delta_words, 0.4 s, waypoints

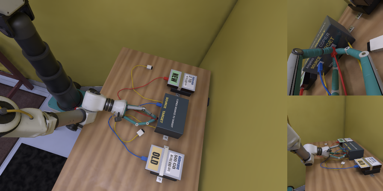R 106 740 286, 95 27 -15, -27 96 1, 1, tips 0 -12 196, 3 3 198, -3 3 198. Camera 781, 7 87 48, 100 -8 0

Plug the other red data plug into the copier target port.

R right 9 up 4 near 1 tipaway 1 tipright 1 open 63t500532485i457474470m544474470
